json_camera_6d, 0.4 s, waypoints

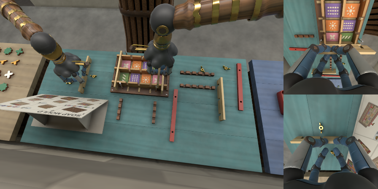R -356 -102 807, 6 33 94, -78 61 -16, 31, tips 0 -25 179, 26 0 179, 0 25 179, -26 1 178. L 83 -120 676, 7 33 94, -62 -72 30, 12, tips 0 15 178, 14 2 177, -2 -16 178, -16 -2 179. Base. Camera 1604, -6 -33 -94
{"right": {"position": [-0.356, -0.102, 0.807], "rotation": [0.629, 0.720, -0.294, -0.775, 0.611, -0.161], "gripper": 0.031, "thumb": [0.000, -0.025, 0.179], "index": [0.026, 0.000, 0.179], "middle": [0.000, 0.025, 0.179], "ring": [-0.026, 0.001, 0.178]}, "left": {"position": [0.083, -0.120, 0.676], "rotation": [-0.778, 0.607, -0.160, -0.624, -0.721, 0.300], "gripper": 0.012, "thumb": [0.000, 0.015, 0.178], "index": [0.014, 0.002, 0.177], "middle": [-0.002, -0.016, 0.178], "ring": [-0.016, -0.002, 0.179]}, "base": [0.000, 0.000, 0.000]}

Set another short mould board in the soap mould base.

{"right": {"position": [-0.356, -0.102, 0.807], "rotation": [0.629, 0.720, -0.293, -0.775, 0.610, -0.162], "gripper": 0.031, "thumb": [0.000, -0.025, 0.179], "index": [0.026, 0.000, 0.179], "middle": [0.000, 0.025, 0.179], "ring": [-0.026, 0.000, 0.178]}, "left": {"position": [0.045, -0.129, 0.699], "rotation": [-0.779, 0.605, -0.163, -0.624, -0.723, 0.296], "gripper": 0.000, "thumb": [-0.001, 0.005, 0.172], "index": [0.005, -0.007, 0.172], "middle": [0.004, -0.004, 0.171], "ring": [-0.001, 0.007, 0.170]}, "base": [0.000, 0.000, 0.000]}
